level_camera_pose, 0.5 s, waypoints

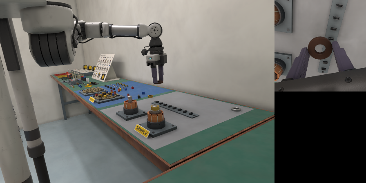R 88 156 879, 1 100 1, 60 -1 80, 45. Base. Camera 305, -2 23 97, 100 8 0
R522539470501600501560499580045 B500500500

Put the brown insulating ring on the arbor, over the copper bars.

R491542459500600500560500580040
